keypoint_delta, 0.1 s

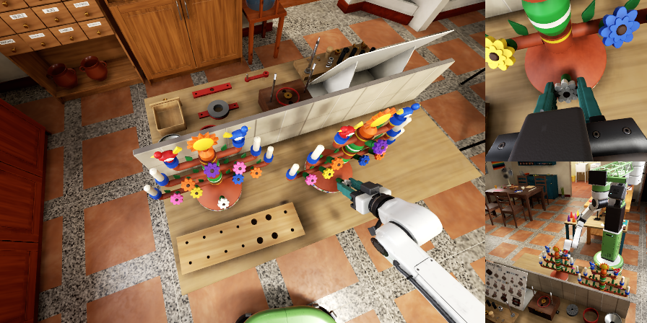R 346 649 214, -23 71 67, 94 0 33, 34. Base. Head -6 65. Camera 718, 0 91 42, 100 0 0

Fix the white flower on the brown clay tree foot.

R500502502505501503494501499 B500500500 E501500
